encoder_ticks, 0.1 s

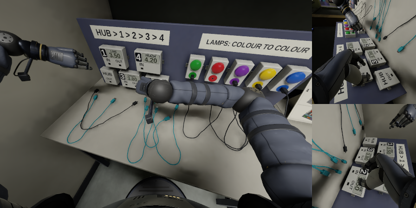R joints 79 19 -79 118 30 -84 11, 529 32 974, 68 -29 -67, 39 92 -1, 18, tips 15 24 124, 15 70 125, 7 44 74, -10 40 66, -21 39 59. L joints 77 66 -56 80 123 -71 -110, 610 350 1058, 72 -19 -67, 26 97 0, 18, tips 15 -24 124, 15 -70 125, 6 -43 74, -10 -40 66, -22 -40 59. Torso joints 612. Base. Head 0 48. Camera 130 1 1322, 67 0 -74, 0 -100 0
2951,2270,1151,3394,2388,1097,2168,18,15,24,124,15,70,125,7,44,74,-10,40,66,-21,39,59,2925,2802,1416,2963,3452,1236,798,18,15,-24,124,15,-70,125,6,-43,74,-10,-40,66,-22,-40,59,612,0,0,2048,2049,2594

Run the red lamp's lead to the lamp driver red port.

2932,2151,1103,3285,2307,1036,2246,19,15,23,124,15,70,126,6,44,74,-10,40,66,-21,39,59,2933,2786,1416,2923,3451,1215,779,18,15,-24,124,14,-70,125,6,-43,74,-10,-40,66,-21,-40,60,613,0,0,2048,2048,2594
